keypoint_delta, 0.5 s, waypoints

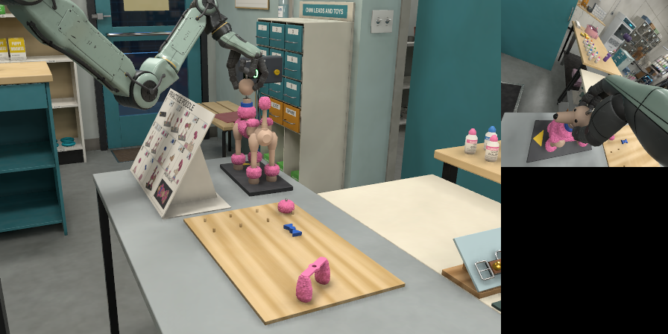R -11 258 1587, 1 100 3, 99 0 -14, 42, tips 21 23 148, 31 85 150, 8 84 149, -14 51 67. Camera 1327, 0 32 95, 100 0 0

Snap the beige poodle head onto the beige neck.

R500509499515500500485501504t501519496i498488497m500493498r500500500
